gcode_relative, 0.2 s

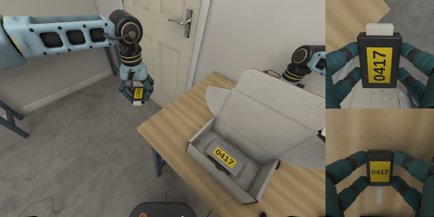R 543 -484 51, 1 0 -100, 75 -66 0, 27, tips 19 -21 130, 19 23 131, -19 22 131, -19 -22 131. L 488 89 152, 0 0 -100, 1 100 0, 42, tips 19 28 131, 19 -29 131, -19 -29 131, -19 29 131. Base. Head 0 50. Camera 131 -2 496, 64 0 -77, 0 -100 0

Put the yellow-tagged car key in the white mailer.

T1 G91 G1 X-3.3 Y4.0 Z41.3 A0.0 B0.0 C0.0 S12.9
T2 G91 G1 X0.0 Y0.0 Z0.0 A0.0 B0.0 C0.3 S26.6
